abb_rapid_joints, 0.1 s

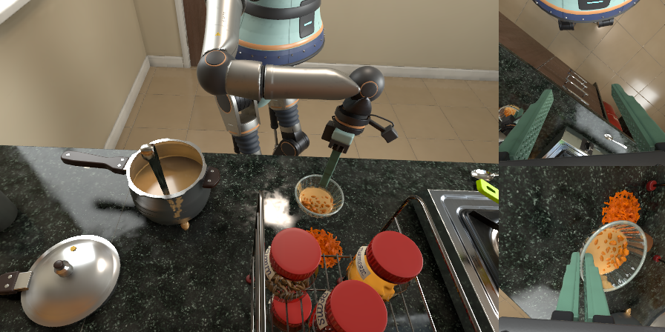R joints 68 48 -69 92 -121 102 20, 497 -339 946, 9 -30 -95, 29 -91 31, 4. L joints 137 5 -88 87 -43 97 -94, 282 -41 1258, 0 0 -100, 0 100 0, 80. Torso joints 392. Camera 661 -771 1480, -44 47 -76, 70 72 4
T_ROB_R: MoveAbsJ [67.6,48.2,-68.6,91.5,-121.5,101.5,20.0], vmax, fine, tool0;
T_ROB_R: g_MoveTo 4.4;
T_ROB_L: MoveAbsJ [137.1,5.1,-87.6,87.4,-43.2,97.2,-93.5], vmax, fine, tool0;
T_ROB_L: g_MoveTo 80.0;
Set_torso [391.8];

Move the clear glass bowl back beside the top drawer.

T_ROB_R: MoveAbsJ [68.3,42.7,-70.1,90.0,-123.2,101.0,18.9], vmax, fine, tool0;
T_ROB_R: g_MoveTo 0.3;
T_ROB_L: MoveAbsJ [137.1,5.2,-87.6,87.4,-43.2,97.2,-93.5], vmax, fine, tool0;
